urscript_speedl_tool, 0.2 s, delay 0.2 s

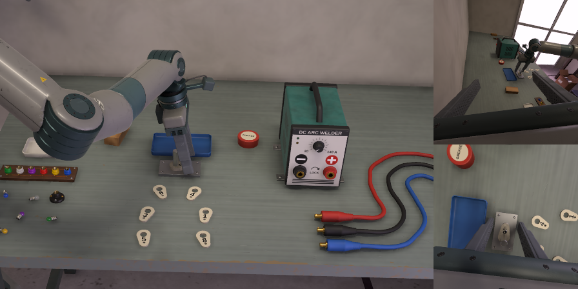R -38 933 1246, 20 98 0, -1 0 -100, 59. L -425 651 1551, 87 37 -34, -21 -34 -92, 128. Camera 964, 2 58 81, 100 -3 0

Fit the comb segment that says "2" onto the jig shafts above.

speedl(in_tool([-0.057, 0.021, -0.188, 0.12, 0.12, 0.03]), a=5) # right
rq_move(44) # right
speedl(in_tool([0.000, 0.000, 0.000, 0.00, 0.00, 0.00]), a=5) # left
rq_move(0) # left
